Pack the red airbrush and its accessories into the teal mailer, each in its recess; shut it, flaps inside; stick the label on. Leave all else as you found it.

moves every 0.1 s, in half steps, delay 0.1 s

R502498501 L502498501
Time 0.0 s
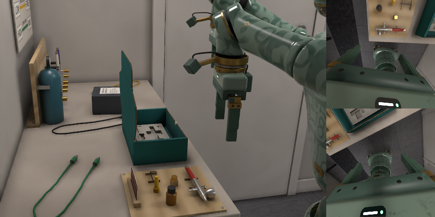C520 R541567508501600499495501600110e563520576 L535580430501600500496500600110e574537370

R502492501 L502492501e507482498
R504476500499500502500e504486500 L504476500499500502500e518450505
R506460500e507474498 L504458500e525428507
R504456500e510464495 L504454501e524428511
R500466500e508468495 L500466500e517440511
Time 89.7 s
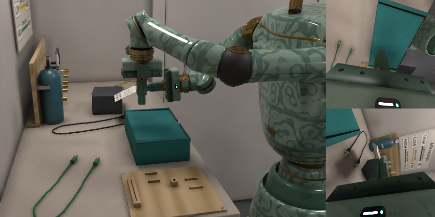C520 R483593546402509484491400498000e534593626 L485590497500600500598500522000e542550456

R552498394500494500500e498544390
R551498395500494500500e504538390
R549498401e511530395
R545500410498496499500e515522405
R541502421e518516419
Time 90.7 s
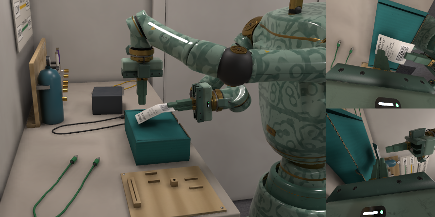C520 R504594503403509479491400499000e539608581 L485590497500600500598500522000e542550456

hold
R500516500 L500516500
R500532500 L500534500
R500536500 L500548500
R500530500 L502552501e503542499
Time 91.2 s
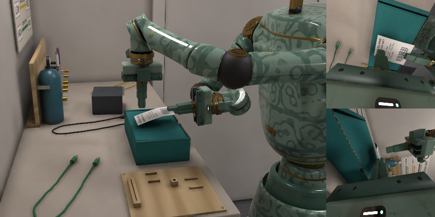C520 R504597503403509479491400498000e539608582 L485594497501600500598500522000e542553455

R502518501 L502546501
R502504501 L502536501
L502528501
L502522501
L500512500
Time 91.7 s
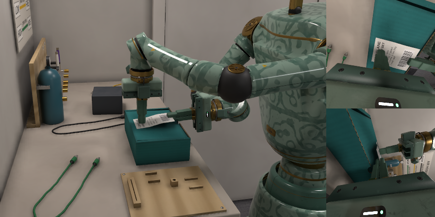C520 R504602503403509479491400498000e540609582 L485605497500600500598500522000e543561455

hold
hold
R502498501500500500510
R502498501500500500509
hold
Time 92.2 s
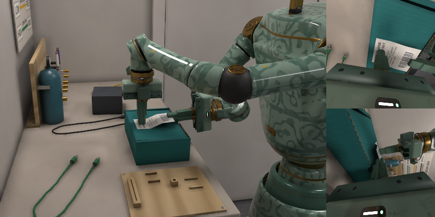C520 R504602503403509479491400498005e540609582 L485606497500600499598500522000e543561456

R500500500
R506500502
R516498504
R526496506e506506500
R524498505
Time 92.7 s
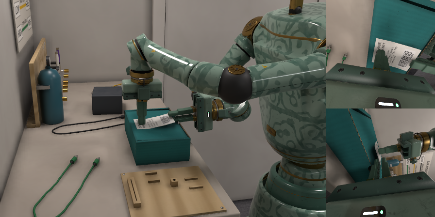C520 R506602503403509479491400498008e541610583 L485606497500600500598500522000e543561455

R513498516 L502500501
R499494536 L502484501
R488488558 L516476504
R482486575 L538482508
R477480583501500496509e483480583 L546496509
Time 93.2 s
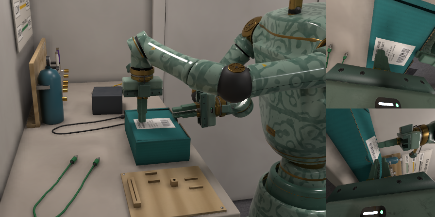C520 R508600511403509479491400498008e541611589 L487603497500600500598500522000e543560454

R468472582502500488500e482474579 L538508508
R459462579505502476528e486474565 L524516505
R450452573507502464500e487476544 L511520500
R450446569509500461517e488480525 L504516500
R453446566509500461500e487484506 L502508501
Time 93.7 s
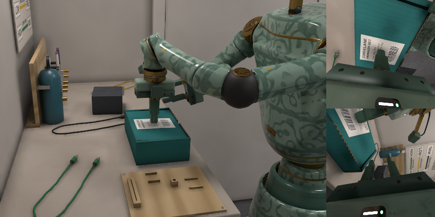C520 R498591532406527479474404494036e536604609 L495606499500600500598500522000e545562449

R462456554507500466507e485486490 L506498502
R473468537506500474500e487490484 L516482504
R485480522504500484500 L532476506
R496488509 L550488511
L546510509
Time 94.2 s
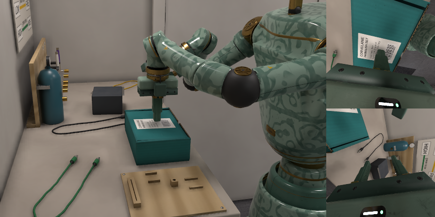C520 R489581545417552481449415488060e533601608 L498603500500600500598500522000e546560447

R500500500 L522524504
L506522500
L502510501
hold
hold
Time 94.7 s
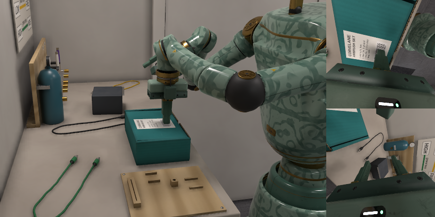C520 R489580545417553481449415488060e533600608 L504606501500600500598500522000e547562444

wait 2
L502486501
L503462499501500498510
L504440491500500500508e498462493
L507428477500500500516
L512426451
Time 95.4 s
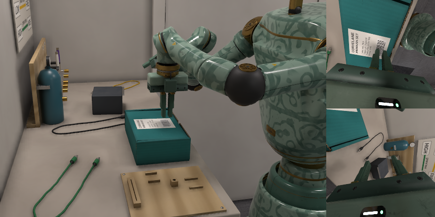C520 R488580545417553481449415488060e533601608 L504599500500600500598500522006e547557443

L517428427500500500522
L520428415
L520430415500500500514
L517436423
L516444431499500497506
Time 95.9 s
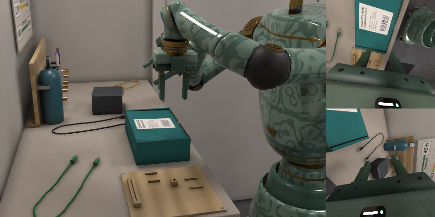C520 R489580545417553481449415488060e533600608 L508580482500600500598500522054e555543429

L513458449e525478475
L509472465
L505486482
hold
hold
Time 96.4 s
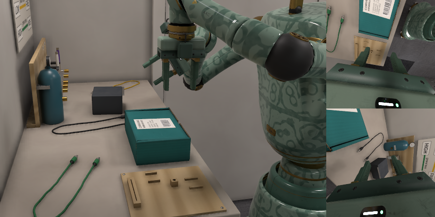C520 R489580545417553481449415488060e533600608 L511570469501600500598499522060e561537423

hold
hold
hold
hold
hold
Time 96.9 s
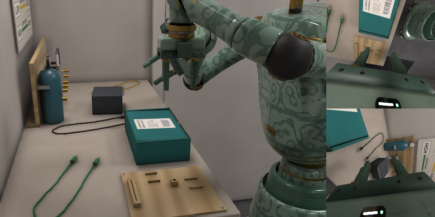C520 R488580545417553481449415488060e533600608 L511570469501600500598499522060e561537423

hold
hold
hold
hold
hold
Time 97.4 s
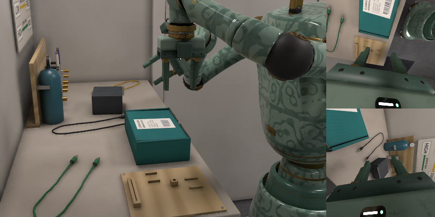C520 R488580545417553481449415488060e533600608 L511570469501600500598499522060e561537423

done
